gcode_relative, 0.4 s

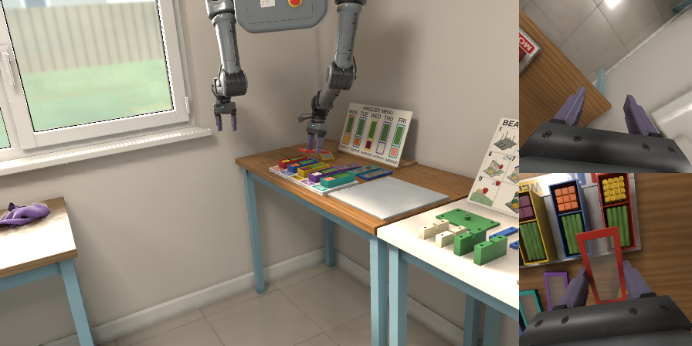R 281 -47 879, -16 17 -97, 75 66 -1, 58. L 285 360 994, 0 0 -100, 18 98 0, 66. Base. Camera -1653 -278 1400, 92 24 -30, 22 -97 -9

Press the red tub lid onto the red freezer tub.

T1 G91 G1 X-22.6 Y75.1 Z0.9 A-8.6 B-3.1 C0.1 S49.7
